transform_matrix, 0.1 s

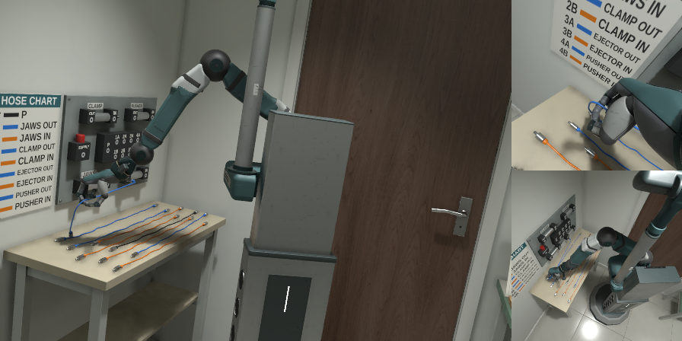R 47 619 134, -25 17 -95, 36 93 7, 0, tips 18 38 106, 20 48 107, 6 45 63. Base. Camera -1550 427 602, 97 -19 -18, -17 -97 15
matrix: -0.898 0.360 -0.252 0.047 0.325 0.930 0.170 0.619 0.295 0.071 -0.953 0.134; gripper: 0.000; thumb: 0.018 0.038 0.106; index: 0.020 0.048 0.107; middle: 0.006 0.045 0.063
base: 0.000 0.000 0.000

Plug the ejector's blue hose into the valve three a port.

matrix: -0.890 0.363 -0.275 0.028 0.322 0.929 0.183 0.642 0.322 0.074 -0.944 0.131; gripper: 0.001; thumb: 0.019 0.044 0.103; index: 0.021 0.043 0.104
